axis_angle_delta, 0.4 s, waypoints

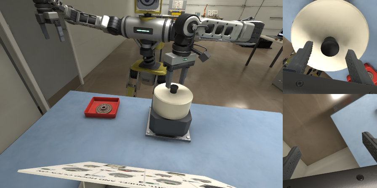R 351 -420 332, 0 0 -100, 7 100 0, 110. L 398 254 236, 0 0 -100, 77 -64 0, 60. Base. Camera 875 290 498, -77 -29 -57, -37 93 2

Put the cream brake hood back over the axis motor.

right position: 0.0 0.0 0.0
left position: -3.6 -0.4 6.8; rotation: 0.23 0.88 -0.42 0.1
base: 0.0 0.0 0.0
